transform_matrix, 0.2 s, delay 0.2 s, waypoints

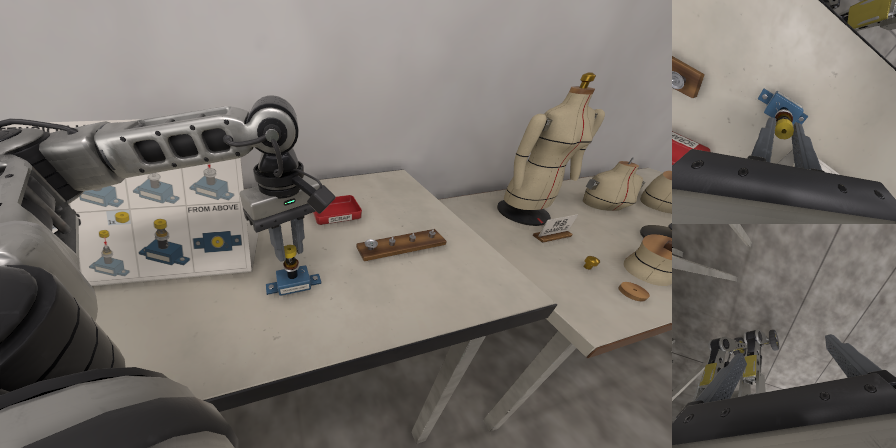R 303 -359 147, 0 0 -100, 0 -100 0, 110. L 335 333 91, -1 0 -100, -96 29 1, 24. Base. Head 38 36. Camera 109 54 396, 64 50 -58, 61 -79 0
right matrix: 1.000 0.000 0.000 0.303 0.000 -1.000 0.000 -0.359 0.000 0.000 -1.000 0.147; gripper: 0.110
left matrix: -0.292 -0.956 -0.005 0.335 -0.956 0.292 0.003 0.333 -0.001 0.006 -1.000 0.091; gripper: 0.024
base: 0.000 0.000 0.000
head: 0.662 0.624

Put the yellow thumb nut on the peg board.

right matrix: 1.000 0.000 0.000 0.302 0.000 -1.000 0.000 -0.359 0.000 0.000 -1.000 0.148
left matrix: 0.530 -0.848 -0.006 0.335 -0.848 -0.530 0.002 0.332 -0.005 0.004 -1.000 0.091; gripper: 0.000
base: 0.000 0.000 -0.001
head: 0.660 0.624
